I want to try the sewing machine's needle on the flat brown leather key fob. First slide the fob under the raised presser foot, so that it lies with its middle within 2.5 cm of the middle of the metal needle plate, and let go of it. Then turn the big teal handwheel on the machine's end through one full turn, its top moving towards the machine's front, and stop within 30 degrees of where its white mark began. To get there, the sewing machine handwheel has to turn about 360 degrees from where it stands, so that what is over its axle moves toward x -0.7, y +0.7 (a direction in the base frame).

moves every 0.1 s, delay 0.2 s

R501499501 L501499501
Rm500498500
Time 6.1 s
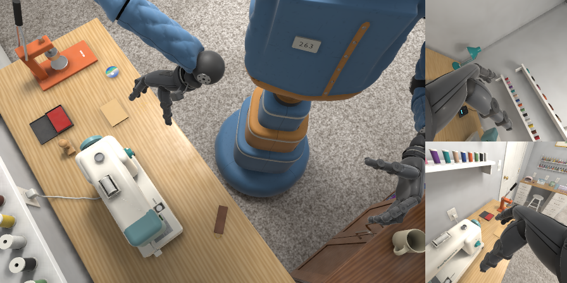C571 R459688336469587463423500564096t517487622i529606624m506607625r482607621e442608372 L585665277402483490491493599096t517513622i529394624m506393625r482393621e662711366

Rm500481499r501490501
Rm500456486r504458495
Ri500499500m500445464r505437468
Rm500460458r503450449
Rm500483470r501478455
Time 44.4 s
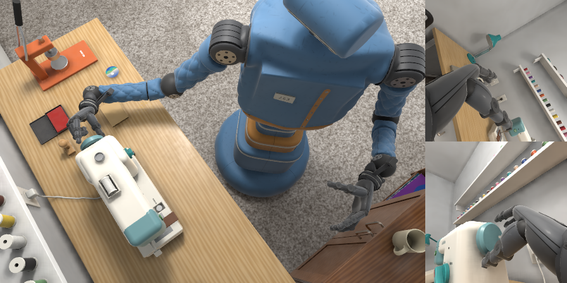C571 R398744336543511410448422466064t516492623i528600625m506544569r487542561e462758395 L584723277402483490491493599096t517513622i529394624m506393625r482393621e661770365

R495483530506498490500r500499503
R496486525505498491500
R498489518503499494500
R500493509501500497500
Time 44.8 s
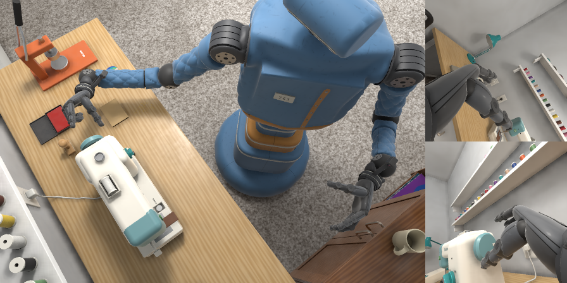C571 R394738349546512412440432459064t517492623i528600625m506543575r487540566e460755405 L585723277402483490491493599096t517513622i529394624m506393625r482393621e661770365

hold
R501499501500500500500
hold
hold
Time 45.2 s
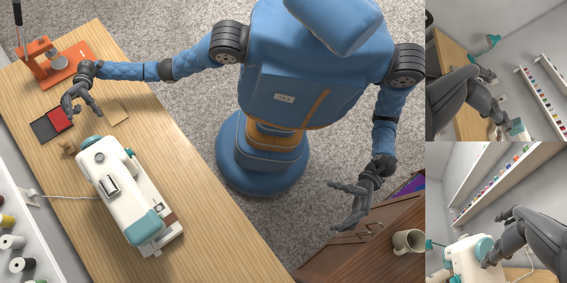C571 R394737352547512413437435457064t517491623i528600625m506543575r487540566e460755406 L584723277402483490491493599096t517513622i529394624m506393625r482393621e661770365

hold
hold
hold
hold
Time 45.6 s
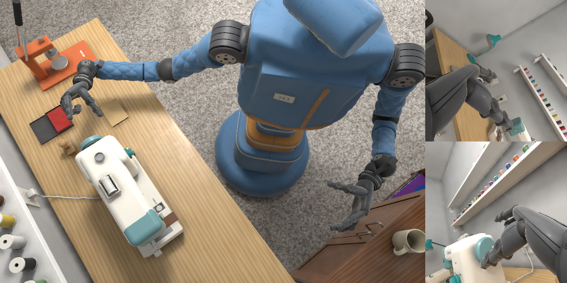C571 R394737352547512413437435457064t517491623i528600625m506543575r487540566e460755406 L584723277402483490491493599096t517513622i529394624m506393625r482393621e661770365

hold
hold
hold
hold
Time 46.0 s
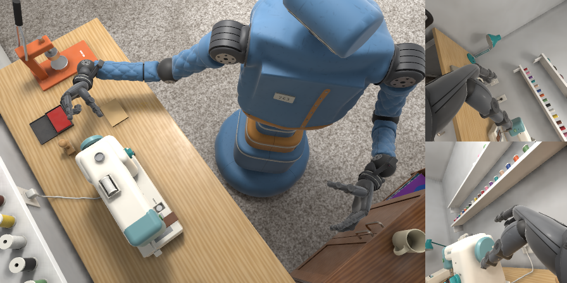C571 R394737352547512413437435457064t517491623i528600625m506543575r487540566e460755406 L584723277402483490491493599096t517513622i529394624m506393625r482393621e661770365

done
